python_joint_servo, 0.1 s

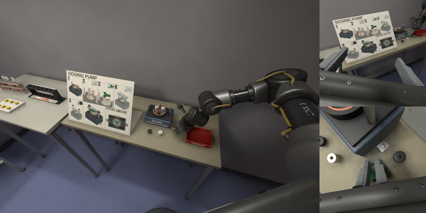R joints 87 44 -114 117 -41 -32 -59, 527 -212 882, 44 25 -86, 50 -87 0, 13. L joints 12 101 -57 106 33 40 -119, 447 468 1083, 63 -76 -15, -76 -56 -34, 110. Torso joints 767. Head -14 44. Camera 130 -20 1466, 70 -17 -70, -24 -97 0
right.servo_j([1.523, 0.761, -1.996, 2.046, -0.716, -0.556, -1.027])
right.gripper.move(0.013)
left.servo_j([0.208, 1.760, -0.998, 1.856, 0.583, 0.704, -2.077])
left.gripper.move(0.110)
torso.move(0.767)
head.move(-0.243, 0.769)

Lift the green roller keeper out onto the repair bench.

right.servo_j([1.504, 0.760, -1.997, 2.033, -0.697, -0.564, -1.047])
right.gripper.move(0.008)
left.servo_j([0.208, 1.759, -0.998, 1.855, 0.583, 0.705, -2.077])
